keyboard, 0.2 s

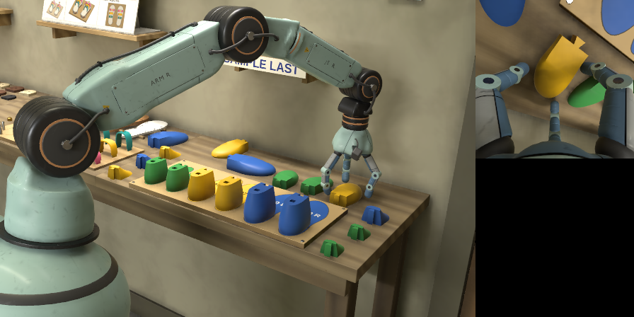R 280 528 1237, -1 100 1, -81 -1 58, 91, tips 0 -53 146, 46 26 146, -47 27 146. Base. Camera 552, 1 35 94, 100 -3 0

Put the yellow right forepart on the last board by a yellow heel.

> a1 f9 w1
